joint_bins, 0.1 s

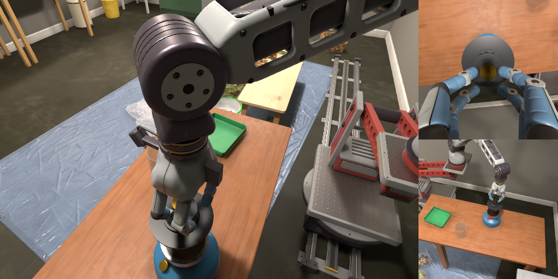R joints 48 44 62 -1 73 138, 771 -519 976, -1 -1 -100, -99 10 1, 33, tips 18 -24 147, 18 25 147, -18 24 147, -18 -24 146. Torso joints 339. Camera 956 -406 1337, -67 -28 -69, -40 92 1

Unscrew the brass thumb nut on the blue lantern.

127 129 126 127 128 162 35 128 131 128 128 125 128 128 125 128 128 131 127 128
